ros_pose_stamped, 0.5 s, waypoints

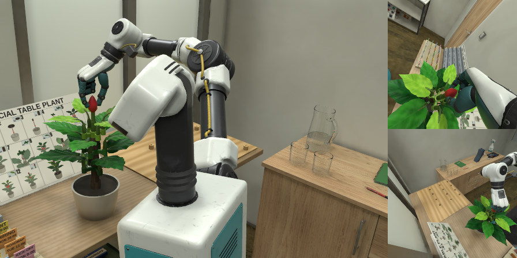R 509 -407 380, 1 0 -100, 60 80 1, 9, tips 12 31 124, 16 65 125, 7 44 66, -10 40 58, -21 40 53. Base. Camera -237 531 823, 37 -84 -40, -90 -43 6
pose: {position: {x: 0.5093, y: -0.4071, z: 0.3802}, orientation: {x: 0.315, y: 0.949, z: 0.002, w: 0.005}}
gripper: {position: 0.0086}
thumb: {thumb_x: 0.0123, thumb_y: 0.0307, thumb_z: 0.1236}
index: {index_x: 0.0158, index_y: 0.0650, index_z: 0.1251}
middle: {middle_x: 0.0068, middle_y: 0.0437, middle_z: 0.0661}
ring: {ring_x: -0.0098, ring_y: 0.0403, ring_z: 0.0585}
little: {little_x: -0.0214, little_y: 0.0401, little_z: 0.0532}
base: {forward: 0.0000, left: 0.0000, turn_left: 0.000}

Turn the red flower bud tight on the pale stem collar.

pose: {position: {x: 0.5102, y: -0.4066, z: 0.3804}, orientation: {x: 0.414, y: 0.910, z: 0.000, w: 0.010}}
gripper: {position: 0.0000}
thumb: {thumb_x: 0.0228, thumb_y: 0.0716, thumb_z: 0.1025}
index: {index_x: 0.0238, index_y: 0.0240, index_z: 0.1031}
middle: {middle_x: 0.0068, middle_y: 0.0447, middle_z: 0.0626}
ring: {ring_x: -0.0107, ring_y: 0.0422, ring_z: 0.0558}
little: {little_x: -0.0217, little_y: 0.0421, little_z: 0.0505}
base: {forward: 0.0000, left: -0.0001, turn_left: 0.000}
